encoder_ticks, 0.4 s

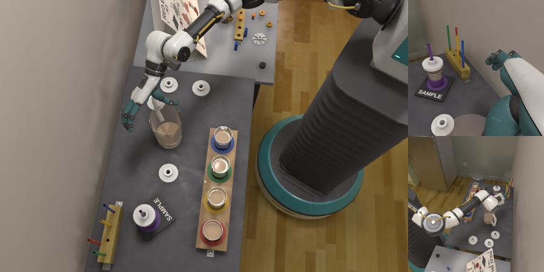R joints 4 66 84 89 -40 15, 500 -532 235, 30 50 -81, 93 -36 11, 96, tips 15 -36 107, 21 129 107, 4 129 109, -12 130 105, -30 123 86. Torso joints 444. Base. Camera 791 -155 1275, -30 -20 -93, -56 83 0
2088,2805,3004,3064,1588,2222,96,15,-36,107,21,129,107,4,129,109,-12,130,105,-30,123,86,444,0,0,2048

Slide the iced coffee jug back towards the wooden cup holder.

2133,2780,2992,3020,1491,2148,96,15,-29,113,21,121,115,4,122,116,-12,123,111,-28,119,91,444,0,0,2048
